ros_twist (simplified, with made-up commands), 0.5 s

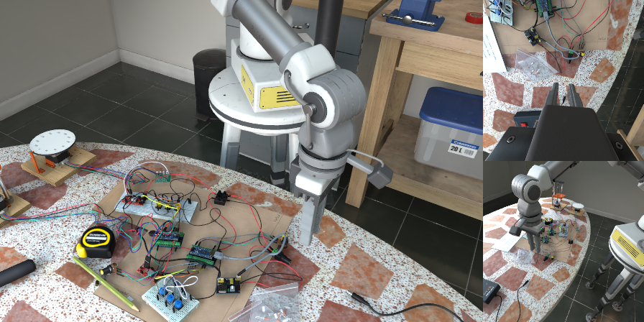R 98 561 121, 0 0 -100, -72 -69 0, 20. Camera 313 984 625, -18 -77 -62, -97 22 1

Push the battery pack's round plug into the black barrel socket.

twist: {linear: {x: -0.135, y: 0.111, z: -0.078}, angular: {x: 0.00, y: 0.00, z: -0.18}}
gripper: {position: 0.024}
